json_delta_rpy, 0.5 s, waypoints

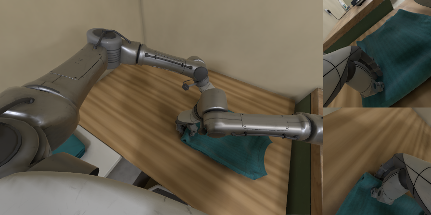R 431 13 19, -5 -29 -95, 18 94 -30, 13, tips 17 39 132, 24 67 134, 7 70 134, -11 69 131. L 587 -43 26, -1 -3 -100, 19 98 -3, 15, tips 16 -35 134, 24 -65 135, 7 -66 136, -11 -61 132. Base. Head 20 53. Camera 126 26 585, 56 21 -80, 35 -94 0

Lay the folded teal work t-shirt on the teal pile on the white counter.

{"right": {"position": {"x": -0.6, "y": -2.2, "z": -0.1}, "rotation": {"roll": -1.8, "pitch": 0.5, "yaw": 0.0}, "grip": 0.00, "thumb": {"thumb_x": 0.5, "thumb_y": 12.7, "thumb_z": -3.1}, "index": {"index_x": -0.9, "index_y": -9.0, "index_z": -1.6}, "middle": {"middle_x": 0.1, "middle_y": -5.8, "middle_z": -0.7}, "ring": {"ring_x": 0.0, "ring_y": -5.9, "ring_z": 0.4}}, "left": {"position": {"x": 0.0, "y": 0.1, "z": -0.1}, "rotation": {"roll": 0.1, "pitch": 0.0, "yaw": 0.0}, "grip": 0.15, "thumb": {"thumb_x": -0.5, "thumb_y": 0.7, "thumb_z": 0.1}, "index": {"index_x": 0.1, "index_y": -0.4, "index_z": 0.1}, "middle": {"middle_x": 0.0, "middle_y": 0.3, "middle_z": -0.1}}, "head": {"pan": 0.1, "tilt": 0.0}}
